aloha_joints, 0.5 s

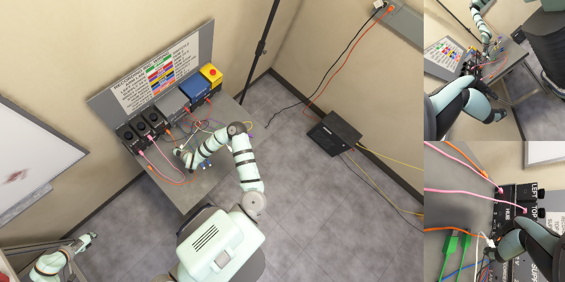R joints 95 56 -115 115 42 -72 88, 525 -204 75, 33 -49 -81, 83 57 -1, 5, tips 13 27 104, 13 51 105, 5 38 53. L joints 119 103 -123 103 -57 71 87, 412 369 236, 0 0 -100, -26 97 0, 13, tips 13 -22 104, 13 -57 105, 5 -37 62. Torso joints 263. Base. Camera 158 -14 1304, 22 -27 -94, -68 -73 6
[2.085, 1.793, -2.145, 1.805, -0.988, 1.236, 1.512, 0.16, 0.013, -0.022, 0.104, 0.013, -0.057, 0.105, 0.005, -0.037, 0.062, 1.666, 0.971, -2.011, 2.007, 0.731, -1.249, 1.535, 0.06, 0.013, 0.027, 0.104, 0.013, 0.051, 0.105, 0.005, 0.038, 0.053, 0.263, 0.000, 0.000, 0.000]

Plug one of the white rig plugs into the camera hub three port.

[2.081, 1.790, -2.147, 1.803, -0.984, 1.231, 1.508, 0.16, 0.012, -0.022, 0.104, 0.012, -0.057, 0.105, 0.005, -0.037, 0.062, 1.640, 0.919, -2.032, 1.687, 0.239, -0.392, 1.028, 0.00, 0.014, 0.043, 0.098, 0.016, 0.034, 0.098, 0.005, 0.038, 0.053, 0.265, 0.000, 0.000, 0.000]
